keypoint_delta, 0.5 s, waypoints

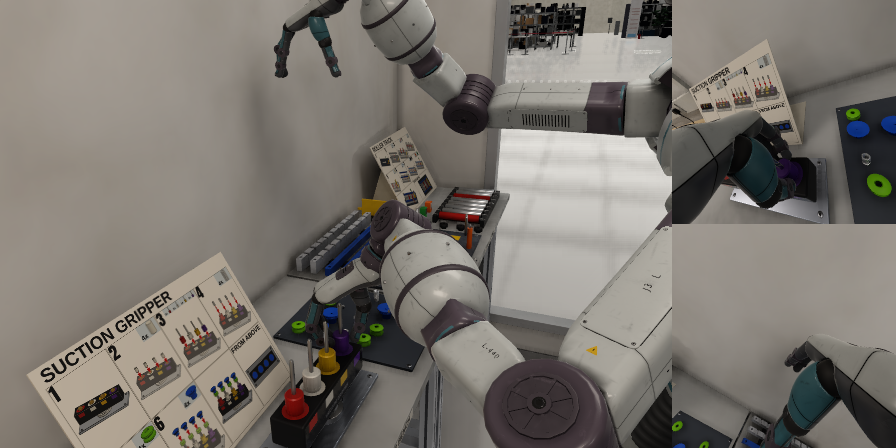R -70 88 1226, 0 100 0, -91 0 42, 119, tips 21 -14 152, 30 130 154, 6 130 155. L -11 559 846, 2 100 1, 100 -2 9, 29, tips 21 -33 153, 34 -83 154, 8 -82 153. Base. Camera 670, -1 36 93, 100 4 0

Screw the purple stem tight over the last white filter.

R500499501500500499500501499 L501498502479501500514499491t502482496i499506499m500506499 B500500500
